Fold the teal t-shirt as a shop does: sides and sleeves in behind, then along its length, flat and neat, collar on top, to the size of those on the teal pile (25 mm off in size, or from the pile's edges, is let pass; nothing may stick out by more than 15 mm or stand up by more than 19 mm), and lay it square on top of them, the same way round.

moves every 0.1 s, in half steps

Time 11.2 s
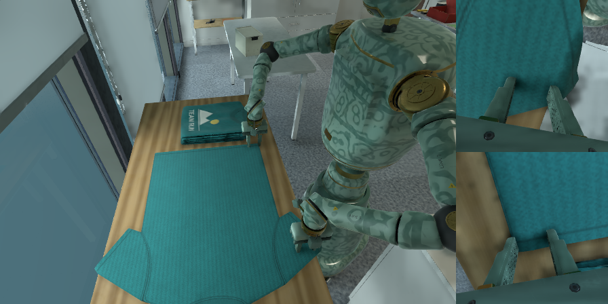C543 R522706480500600500401500488038e543619541 L557706350500600500599500513042e610616314

hold
hold
R500498500
R500498500500500500503
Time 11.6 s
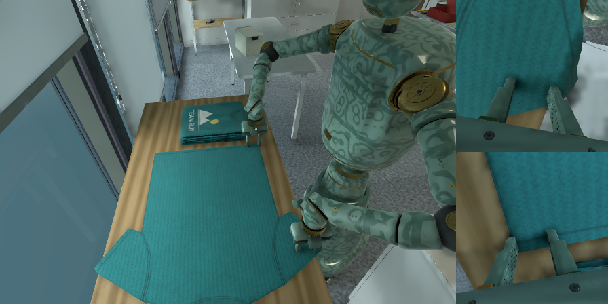C543 R522706480500600500401500488039e543619541 L557706350500600500599500513042e610616314

hold
hold
R500500500500500500497
hold
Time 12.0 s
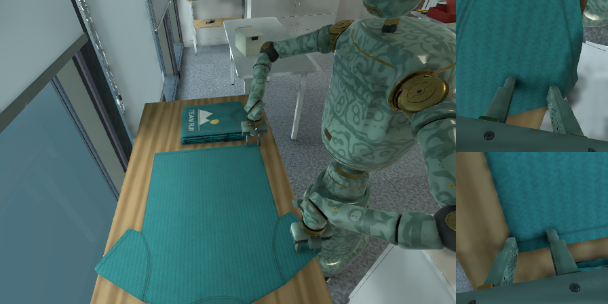C543 R522706479500600500401500488038e542619541 L557706350500600500599500513042e610616314

hold
R502502501 L502502501
hold
L500502500
R500500500500500500503
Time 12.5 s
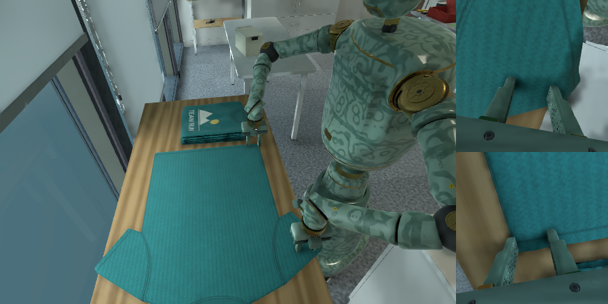C543 R522706480500600500401500488038e543620541 L557706350500600500599500513042e610616314

hold
hold
R500500500500500500497
hold
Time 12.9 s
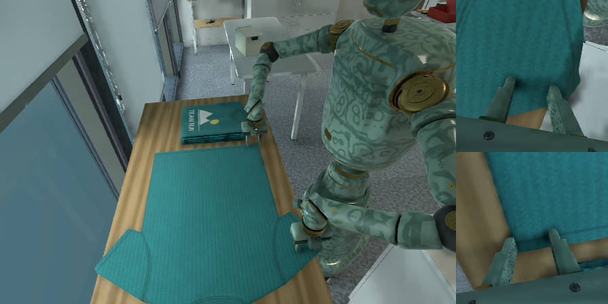C543 R522707480500600500401500488038e543620541 L557706350500600500599500513042e609616314

hold
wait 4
R502500501500500500503
hold
R502502501 L500502500
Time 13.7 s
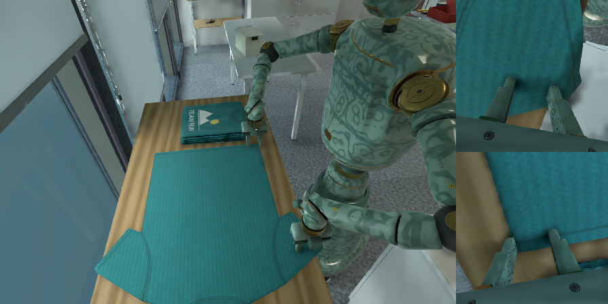C543 R522707480500600500401500488041e543620541 L557706350500600500599500513042e610616314

R500504500500500500497 L500504500
hold
hold
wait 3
R502502501501500498503
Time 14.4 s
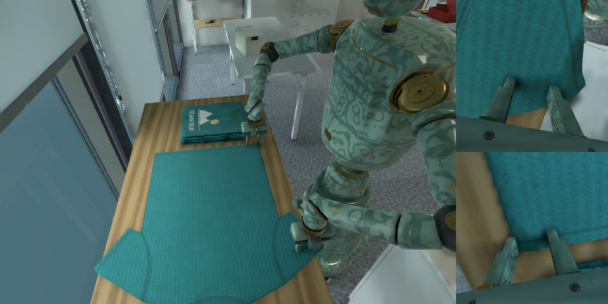C543 R522707480499600500401499488039e543620541 L557706350500600500599500513042e609616314

hold
hold
R500502500500500500497 L502506501
hold
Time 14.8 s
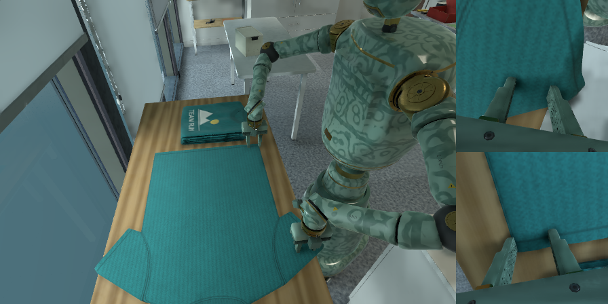C543 R522707480500600500401500487039e542620541 L557707350500600500599501513042e609616314

hold
L500508500
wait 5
R500502500500500500497 L502506501500500500495
hold
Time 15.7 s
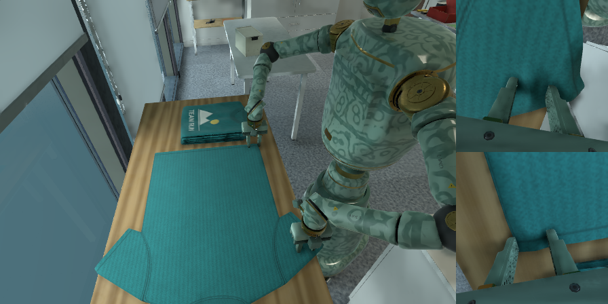C543 R522707480499600500401499487036e543620541 L557707350499600500599501513038e610616314

hold
hold
R503502499499500497496 L500506500501500498496
hold
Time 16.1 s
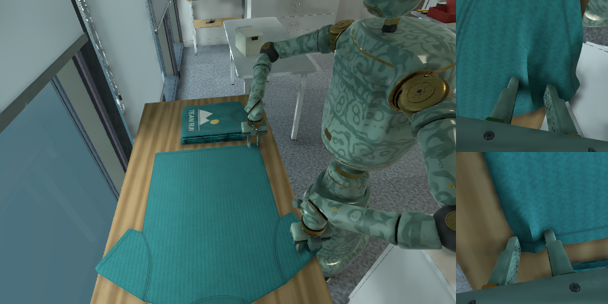C543 R522707480500600500401500487032e543620541 L557707350500600500599500513034e609616314

hold
hold
R500502500500500500496 L503506499500500500495
hold
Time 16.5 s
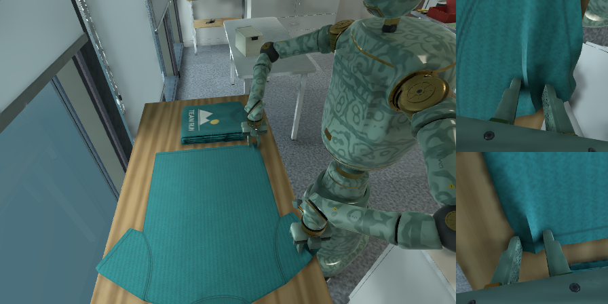C543 R522707479500600499401500487028e543620541 L557707350499600500599501513029e609616314

hold
hold
R502502501501500498496 L503506499498500499496
hold
hold
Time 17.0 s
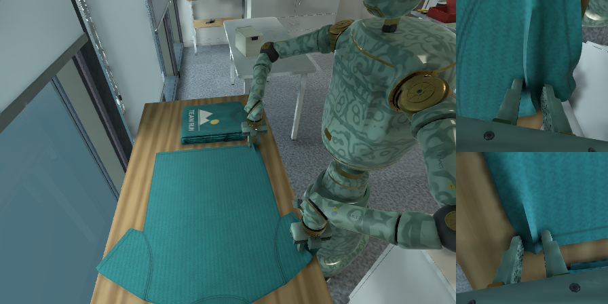C543 R522707480500600500401500487024e543620541 L557707350499600499599501513025e609616314

R500502500500500500500 L502506501501500498500
R500502500500500500495 L502506501501500498495
hold
L503506499
hold
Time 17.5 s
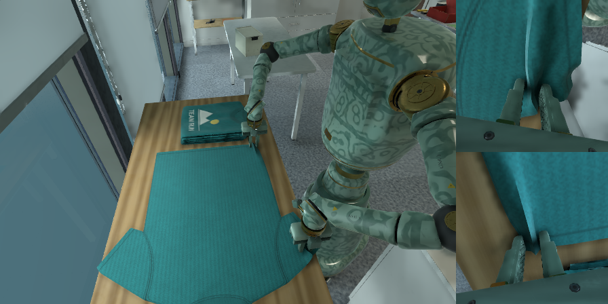C543 R522707479500600500401500487020e543620541 L557707350500600500599500513021e609616314

R502502501500500500496 L503506499500500500495
hold
hold
hold
R502502501501500498496 L503506499501500498496
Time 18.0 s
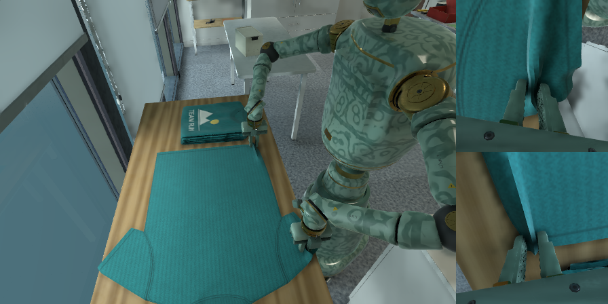C543 R522707480499600500401499487016e543620541 L557707350499600500599501513017e610616314

hold
hold
L503506499498500499500
R501502498500500500496 L503506499498500499496
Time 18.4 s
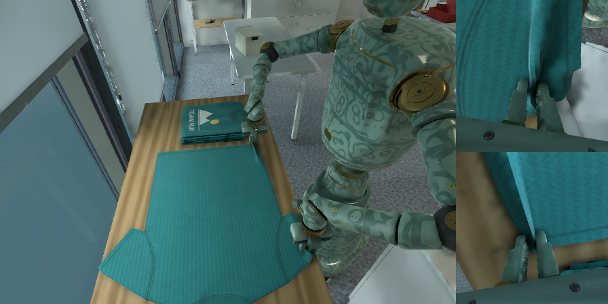C543 R522707480500600500401500487012e543620541 L557707350500600500599500513013e609616314

hold
hold
hold
R502504501500500500497 L503506499500500500497
hold
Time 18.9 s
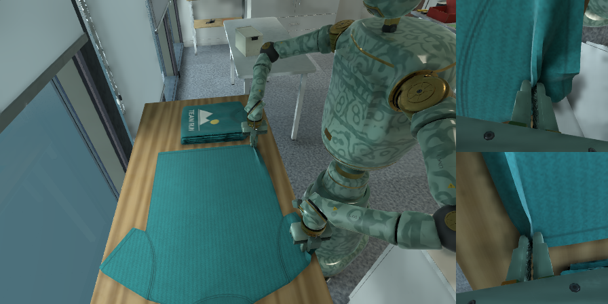C543 R522707479499600500401499487004e543620541 L557707350499600500599501513005e609616314

hold
hold
hold
R502502501501500498490
hold
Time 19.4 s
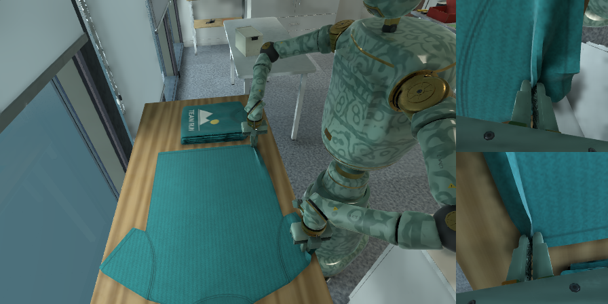C543 R522707480500600500401500487004e543620541 L557707350499600500599501513005e610616314

hold
L503504499
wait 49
R504502500 L506502501
R509500500 L511500501
R515498502 L515496502
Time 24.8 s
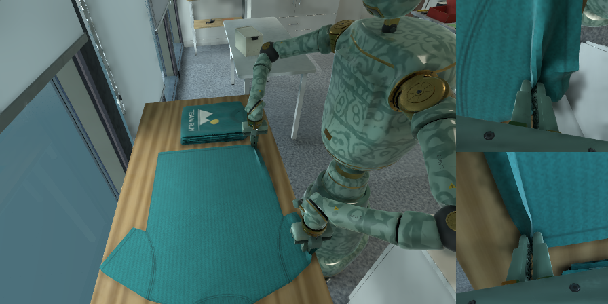C543 R523707479500600500401500487004e543620541 L557706350499600500599501513005e610616314

R521494503 L521490503
R527492506 L528486504
R529490505 L530484503
R534490505 L534486505
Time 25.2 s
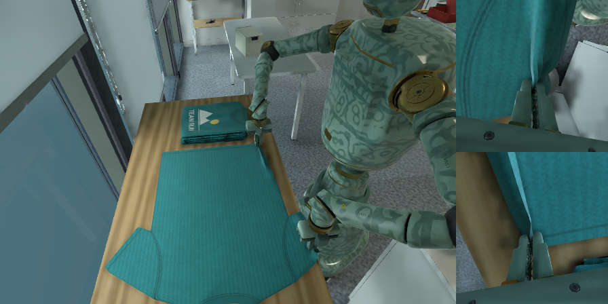C543 R528705480500600500401500487004e544619543 L563704351499600500599501513005e613613312

R535490503 L537486504
R537492504 L537488504
R537494504 L536488506
R536496506 L536490506501500498500
